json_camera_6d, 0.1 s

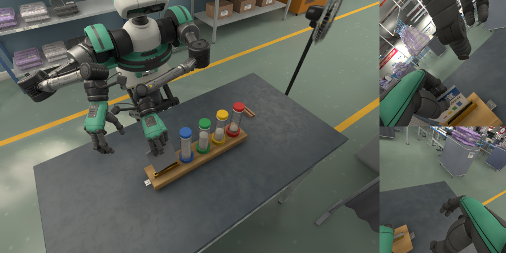R -244 46 675, 30 69 66, -30 72 -62, 63, tips 15 8 124, 24 86 125, 6 86 125, -10 41 66, -21 39 59. L -120 92 758, 19 84 51, -35 -43 83, 1, tips 15 -36 124, 23 -54 125, 3 -50 125, -10 -42 56, -22 -42 51. Base. Camera 786, 0 -66 -75
{"right": {"position": [-0.244, 0.046, 0.675], "rotation": [0.906, 0.008, -0.423, -0.297, 0.723, -0.624], "gripper": 0.063, "thumb": [0.015, 0.008, 0.124], "index": [0.024, 0.086, 0.125], "middle": [0.006, 0.086, 0.125], "ring": [-0.010, 0.041, 0.066], "little": [-0.021, 0.039, 0.059]}, "left": {"position": [-0.120, 0.092, 0.758], "rotation": [-0.918, 0.333, -0.214, -0.350, -0.428, 0.834], "gripper": 0.001, "thumb": [0.015, -0.036, 0.124], "index": [0.023, -0.054, 0.125], "middle": [0.003, -0.050, 0.125], "ring": [-0.010, -0.042, 0.056], "little": [-0.022, -0.042, 0.051]}, "base": [0.000, 0.000, 0.000]}

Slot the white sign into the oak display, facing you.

{"right": {"position": [-0.244, 0.046, 0.675], "rotation": [0.906, 0.008, -0.423, -0.297, 0.723, -0.624], "gripper": 0.064, "thumb": [0.015, 0.008, 0.124], "index": [0.024, 0.086, 0.125], "middle": [0.006, 0.087, 0.125], "ring": [-0.010, 0.041, 0.066], "little": [-0.021, 0.039, 0.059]}, "left": {"position": [-0.121, 0.093, 0.759], "rotation": [-0.919, 0.326, -0.222, -0.354, -0.433, 0.829], "gripper": 0.000, "thumb": [0.014, -0.056, 0.117], "index": [0.022, -0.046, 0.122], "middle": [0.005, -0.040, 0.118], "ring": [-0.011, -0.043, 0.056], "little": [-0.022, -0.042, 0.051]}, "base": [0.000, 0.000, 0.000]}
